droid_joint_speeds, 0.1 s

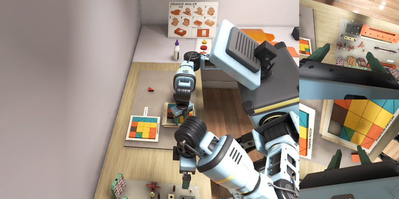R joints 115 12 -85 99 85 -94 -40, 455 11 870, 0 1 -100, -81 -59 -1, 47. L joints 161 66 -100 93 108 -116 30, 451 435 1124, 0 0 -100, 0 100 0, 110. Torso joints 358. Base. Camera 502 810 1831, 11 -70 -70, -99 -11 -4

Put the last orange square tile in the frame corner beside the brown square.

[-0.06, -0.28, 0.01, 0.09, 0.02, -0.07, 0.83, 0.57, 0.00, 0.00, 0.00, 0.00, 0.00, 0.00, 0.00, 0.00, 0.000, 0.000, 0.000, 0.00]
